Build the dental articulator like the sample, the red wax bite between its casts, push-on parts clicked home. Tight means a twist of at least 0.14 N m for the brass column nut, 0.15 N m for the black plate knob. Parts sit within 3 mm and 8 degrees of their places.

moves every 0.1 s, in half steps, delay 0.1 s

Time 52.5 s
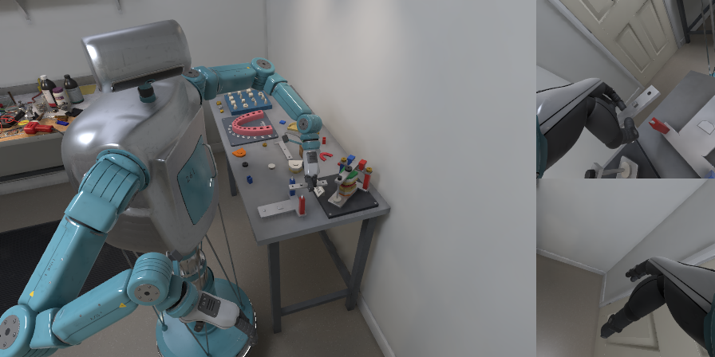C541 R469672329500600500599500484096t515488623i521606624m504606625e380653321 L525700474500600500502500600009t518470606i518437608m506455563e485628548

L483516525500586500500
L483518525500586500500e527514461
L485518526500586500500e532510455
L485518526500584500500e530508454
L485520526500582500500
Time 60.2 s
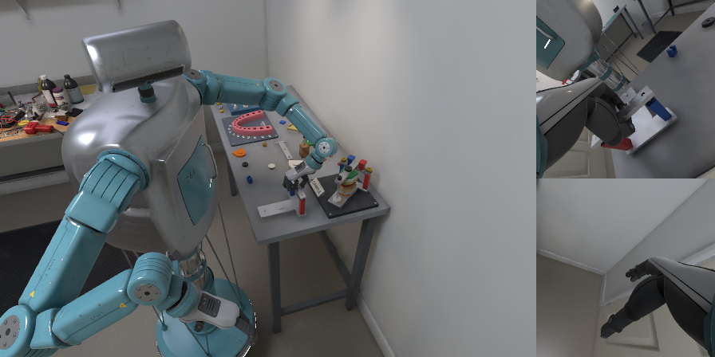C541 R469672329500600500599500484096t515488623i521606624m504606625e380653321 L514718487496600500596504526000t517461606i520449607m507456567e494638530

Lm500500497
hold
Lm500499498
L503504499
L505506498m500499499
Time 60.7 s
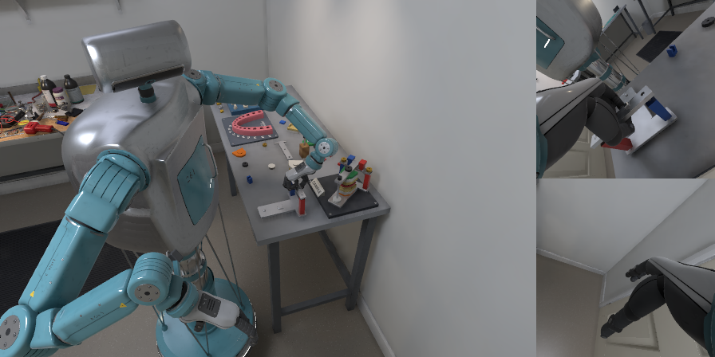C541 R469672329500600500599500484096t515488623i521606624m504606625e380653321 L514718487496600500596504526000t517460606i519450607m506455564e494638529

L505508498m500500499
L505510498
L508512497
L510514498t501495497i501505497m500500499
Lt500499499i500501499m500500501
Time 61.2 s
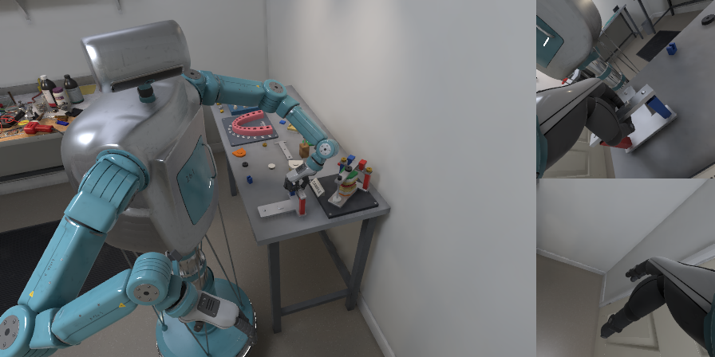C541 R469672329500600500599500484096t515488623i521606624m504606625e380653321 L515719487496600499596504526000t517460606i519450607m506454561e495639528

L504512500m500501504
Lt501497499m500502505
Lt501494497i501505497
Lt501493497i501506497m500500502
L499504502t500501500i500498500m500501503
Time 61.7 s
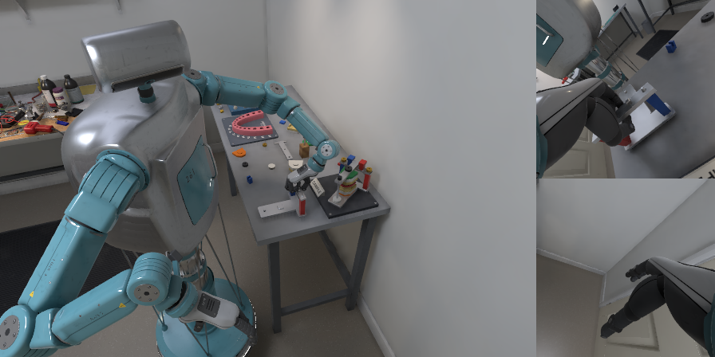C541 R469672329500600500599500484096t515488623i521606624m504606625e380653321 L516720486496600499596504526000t517460606i519449607m507456563e495640527

L499502502t498513503i497483502m500500507
Lt498524503i497473502m500501507
Lt498522502i497475501m500500506
L499504502i498486500m500500505
Lt500506499m499500505
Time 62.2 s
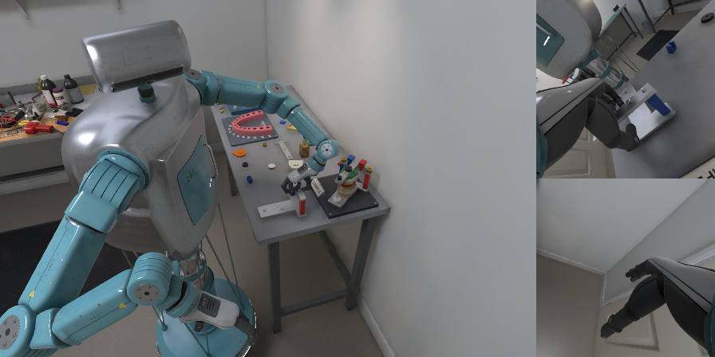C541 R469672329500600500599500484096t515488623i521606624m504606625e380653321 L516720486496600499596504526029t515483609i516421609m507457568e495640527

Lm499499506
Lm499499507
L497502501m500499507
L497496501m500498508
L497486501m500497508
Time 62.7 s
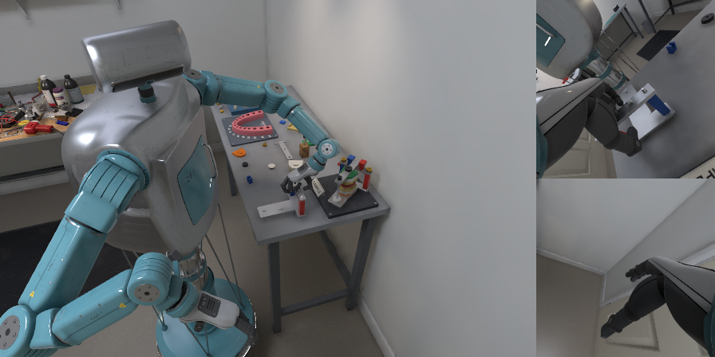C541 R469672329500600500599500484096t515488623i521606624m504606625e380653321 L516719486496600499596504526032t516485608i515420609m506457575e495639527

L497474501501500498500
L499458502500500496500m500499500
L499448502500500494500m500501496
L500454500m500502495e501466518
L501464498501500498500e502474512
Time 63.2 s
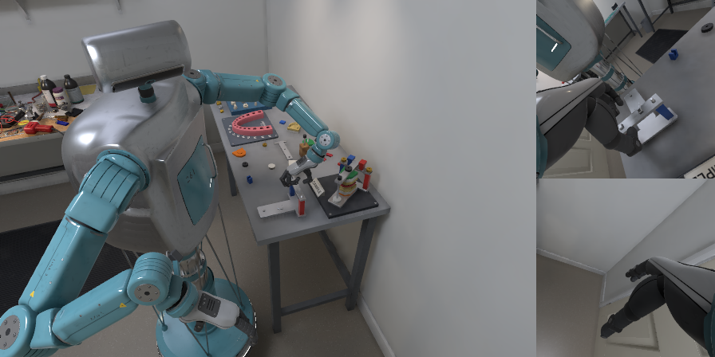C541 R469672329500600500599500484096t515488623i521606624m504606625e380653321 L516708487500600500597500526032t516485608i515420609m506456576e494633533

L500480500
hold
hold
hold
B500500501
B497501508
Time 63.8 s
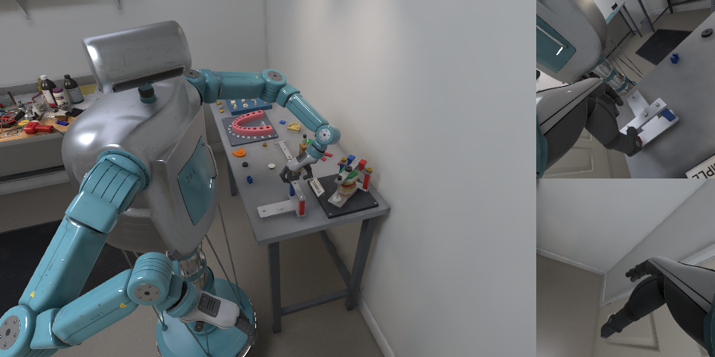C541 R469672329500600500599500484096t515488623i521606624m504606625e380653321 L516706487500600500596500526032t516485608i515420609m506457575e494632534

B492504522
B486506538
B481508551
B477509561
B475510568
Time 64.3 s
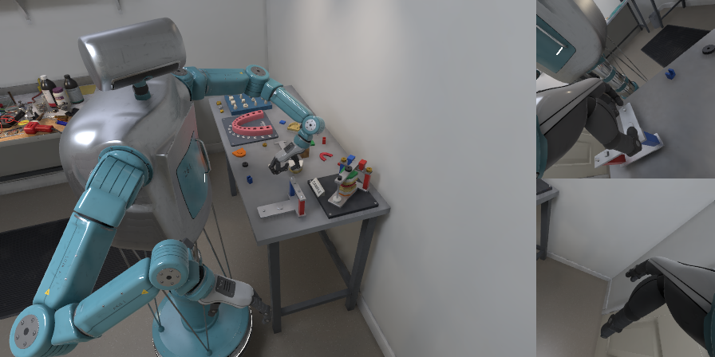C541 R478672344500600500600500499096t515488623i521606624m504606625e391653322 L500706507500600500591500541032t516485608i515420609m506457575e471632550

B474510570
B475510568
B477509563
B480508554
B485506542
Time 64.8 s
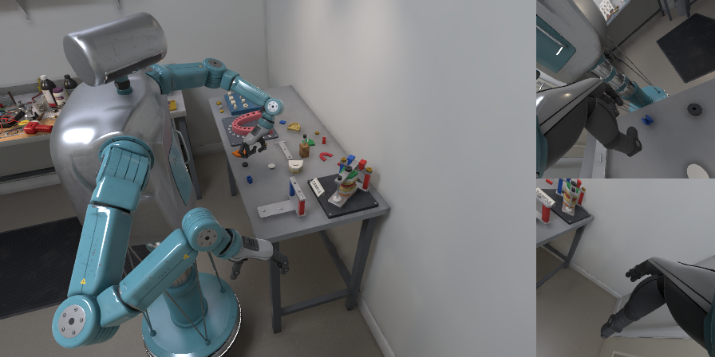C541 R486672370500600500597500523096t515488623i521606624m504606625e408653328 L468706533500600500579500562032t516485608i515420609m506457575e430632568

B490504527
B496502512
hold
hold
hold
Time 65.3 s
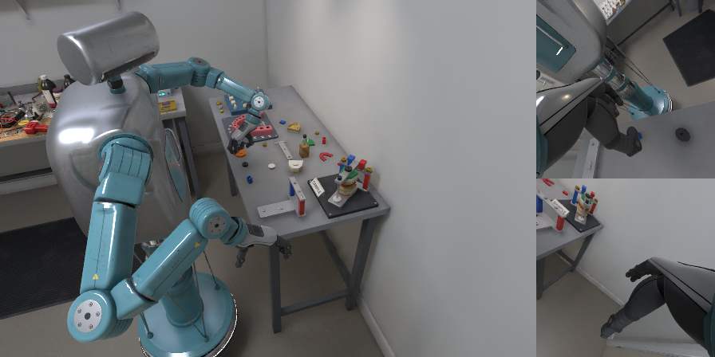C541 R488672376500600500596500528096t515488623i521606624m504606625e411653329 L461706538500600500575500566032t516485608i515420609m506457575e421632570

hold
hold
Lt501501503i500498504m500500503
Lt502508511i502490512m499496520
Lt503516514i502480514m499479540
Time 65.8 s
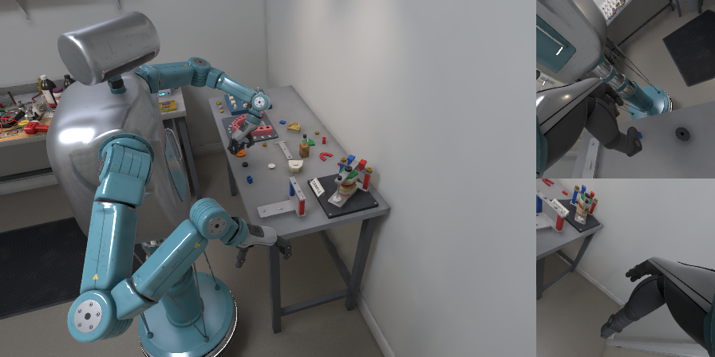C541 R488672376500600500596500528096t515488623i521606624m504606625e411653329 L461706538500600500575500566036t517488612i515416615m506457581e421632570

Lt497523511i507481510m500447545
Lt499518505i506487503m501447529
Li504497501
Lt500504499i503497500m501481500
hold
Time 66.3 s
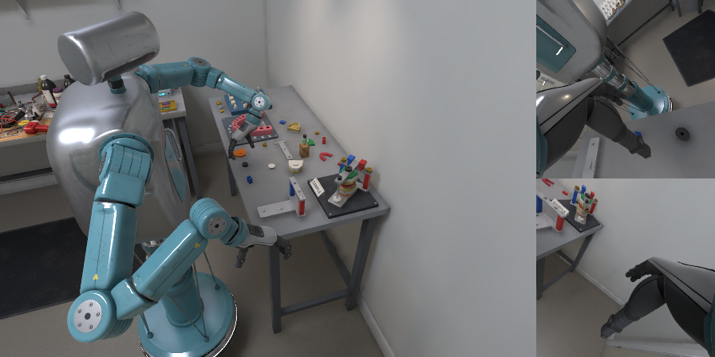C541 R488672376500600500596500528096t515488623i521606624m504606625e411653329 L461706538500600500575500566096t516511623i523395625m506399626e421632570

L500500500500498500500t499498501i501504501m500503500
L499504508500486500500t499492501i500510501m500511500
L497508518500472500500t499489501i500511500m500512500
L493512527500452500500t500487501m500504500
L493516532500434500500i500501499m500504500
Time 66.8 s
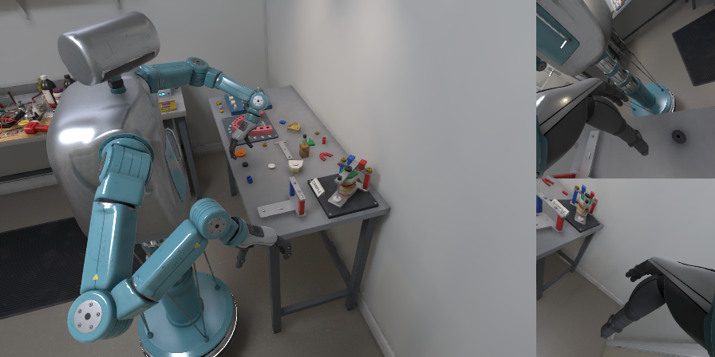C541 R488672376500600500596500528096t515488623i521606624m504606625e411653329 L461707541499600500561500579080t515502625i524408626m506407625e416632573

L493516532500422500500t500499500i500499500m500502500
L494516530500418500500t500490501i500509501m500511499e430494531
L495514528501416498500t500502499i500502500m500501500e431490530
L495514528501416498500e428488526
L494512526500416500500e428488522
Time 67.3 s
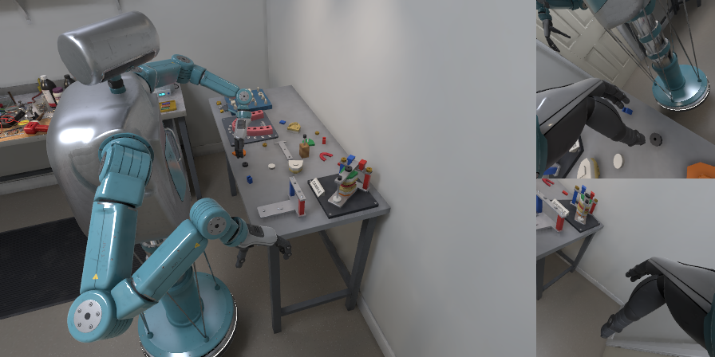C541 R488672376500600500596500528096t515488623i521606624m504606625e411653329 L459712549500600501491499600071t515496625i524411626m506411625e398631581

L494512526498416499500t500502500i500501500m501500500e432486517
L495512526501418498500t501482500i500510500m500510499e438482513
L494512524500418500500t500499500i500499500m500499500
L496510520500426500500t500496500i500501500m500501500
L497508518501438498500t499508499i500494500m500494500
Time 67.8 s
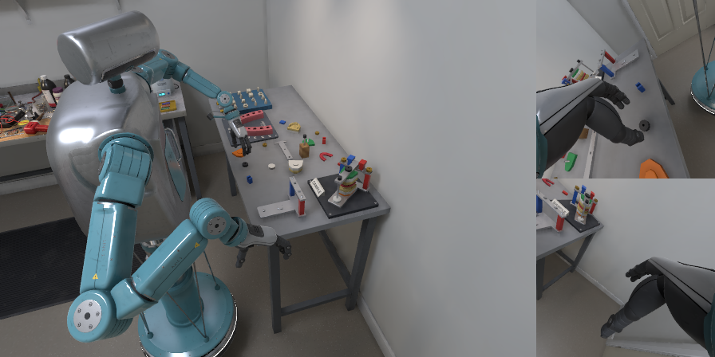C541 R488672376500600500596500528096t515488623i521606624m504606625e411653329 L457715555499600500426499567066t515493625i524412626m506412625e384627584

L497506516501446498500
L498508514498448499500
L498508514498448499500
L496508514500450500500e475514498
L497508518500446500500e472526495
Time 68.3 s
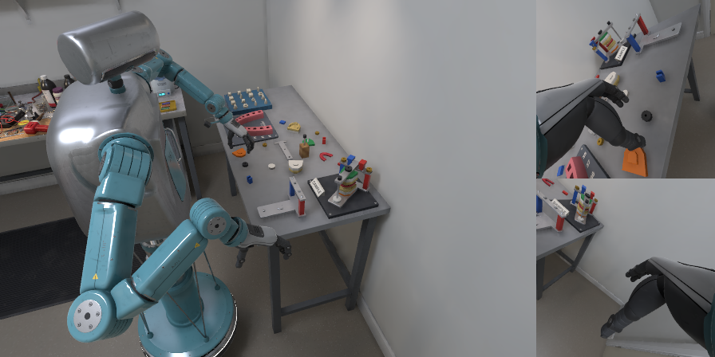C541 R488672376500600500596500528096t515488623i521606624m504606625e411653329 L457717559500600500403500526073t515497624i524409626m506409625e378627584

L496512524500436500500e474530494
L497512529500428500500e483528493
L496514531501420498500
L494516539501422498500
L491526557501438498500
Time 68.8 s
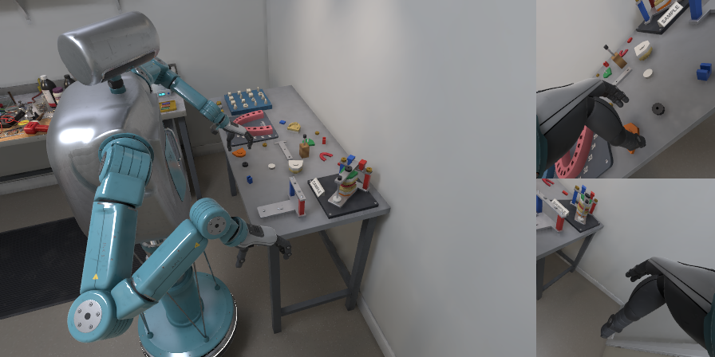C541 R488672376500600500596500528096t515488623i521606624m504606625e411653329 L455720567500600500407500462073t515497624i524409626m506409625e375634582

L487534566500458500500
L488538554500480500500
L493534532
L496520514502500501500
hold
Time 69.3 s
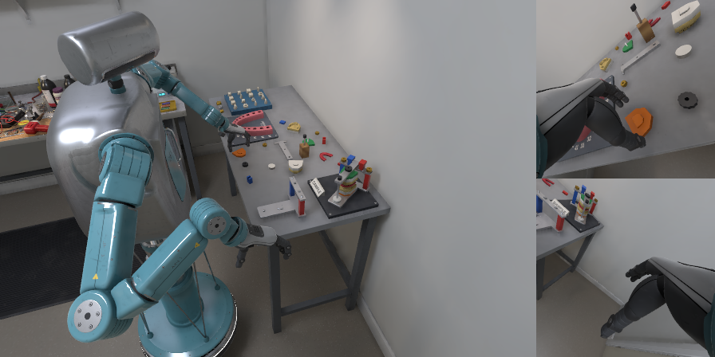C541 R488672376500600500596500528096t515488623i521606624m504606625e411653329 L453728578500600500416500445073t515497624i524409626m506409625e375637581

hold
L500502500t500499500i500499500m500501500
L502516501t500495500i500503500m500505500
L504530502
L502534501t500495500m500505500
L500528500t500495500i500504500m500505500
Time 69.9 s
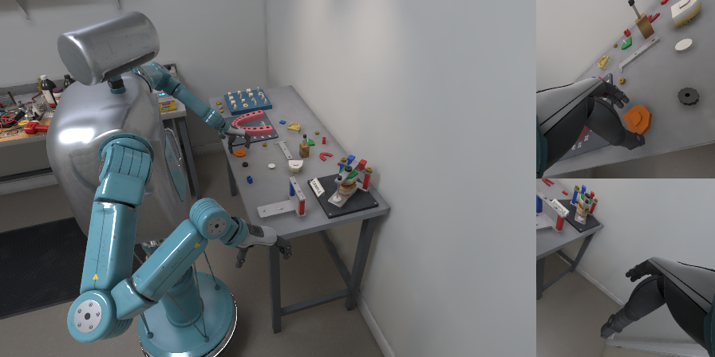C541 R488672376500600500596500528096t515488623i521606624m504606625e411653329 L453732578500600500416500445066t515493624i524412626m506414625e376641580

L500516500m500505500
Lt500496500i500504500m500505500
Lt500496500i500504500m500505500
Lt500496500m500505500
Lt500501500i500504500m500500501
